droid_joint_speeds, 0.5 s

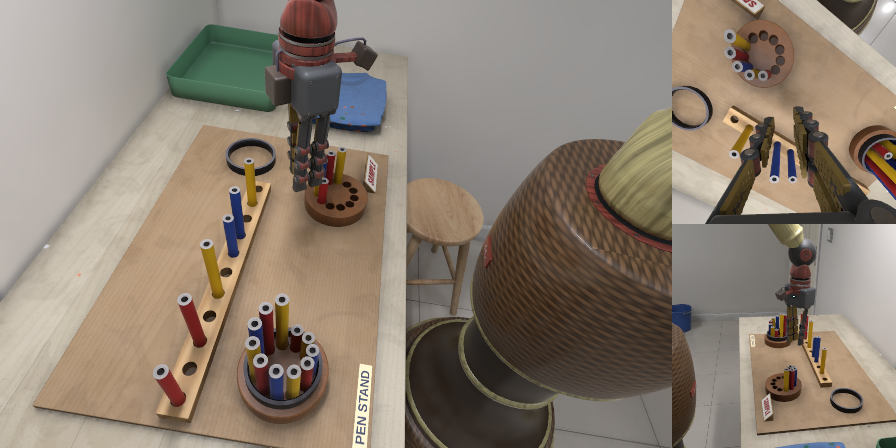R joints -8 15 24 103 0 38 -34, 547 73 158, -1 -1 -100, -67 74 0, 26. Torso joints 244. Camera 435 506 553, 7 -65 -75, -97 -23 10

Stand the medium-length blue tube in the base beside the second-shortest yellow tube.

[-0.26, 0.29, -0.09, -0.36, 0.00, 0.15, 0.07, 0.81, 0.000]
